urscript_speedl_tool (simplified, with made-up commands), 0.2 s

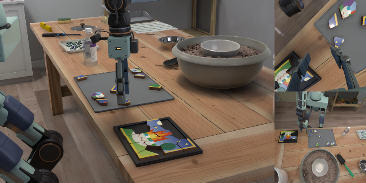R -56 437 1108, 1 100 0, 11 0 99, 67. Base. Camera 510, -1 37 93, 100 3 0

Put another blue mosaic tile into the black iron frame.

speedl(in_tool([0.025, 0.087, 0.005, 0.00, 0.03, -1.27]), a=5)
rq_move(131)
set_base([0.000, 0.000, 0.00])
